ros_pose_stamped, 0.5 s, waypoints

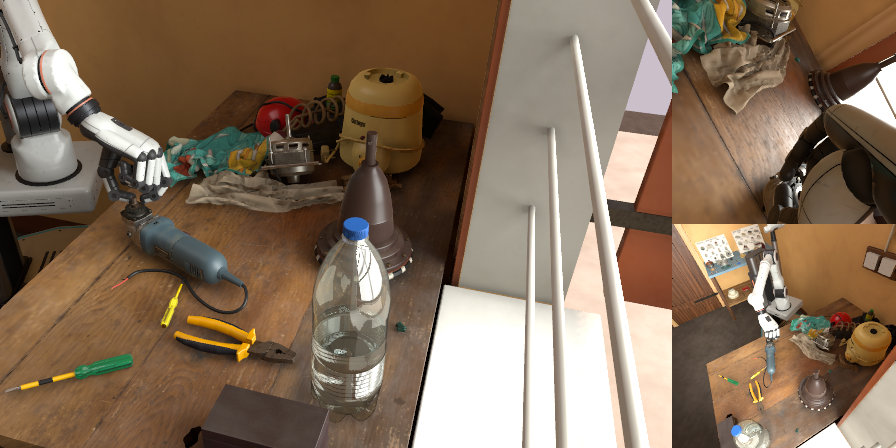R 374 -485 824, -3 -29 -96, 100 -7 -1, 0, tips 24 53 155, 26 80 157, 9 61 93, -14 57 83, -31 58 75. Base. Camera 589 -1586 1511, 14 81 -56, 99 -15 3
pose: {position: {x: 0.3736, y: -0.4855, z: 0.8241}, orientation: {x: 0.723, y: 0.675, z: -0.113, w: 0.097}}
gripper: {position: 0.0000}
thumb: {thumb_x: 0.0240, thumb_y: 0.0530, thumb_z: 0.1546}
index: {index_x: 0.0261, index_y: 0.0795, index_z: 0.1567}
middle: {middle_x: 0.0094, middle_y: 0.0609, middle_z: 0.0928}
ring: {ring_x: -0.0141, ring_y: 0.0574, ring_z: 0.0834}
little: {little_x: -0.0308, little_y: 0.0578, little_z: 0.0755}
base: {forward: 0.0000, left: 0.0000, turn_left: 0.000}

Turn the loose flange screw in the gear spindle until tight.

pose: {position: {x: 0.3749, y: -0.4859, z: 0.8239}, orientation: {x: 0.575, y: 0.806, z: -0.085, w: 0.113}}
thumb: {thumb_x: 0.0241, thumb_y: 0.0536, thumb_z: 0.1547}
index: {index_x: 0.0261, index_y: 0.0794, index_z: 0.1566}
middle: {middle_x: 0.0085, middle_y: 0.0609, middle_z: 0.1029}
ring: {ring_x: -0.0141, ring_y: 0.0572, ring_z: 0.0904}
little: {little_x: -0.0305, little_y: 0.0566, little_z: 0.0816}
base: {forward: 0.0001, left: -0.0001, turn_left: 0.000}
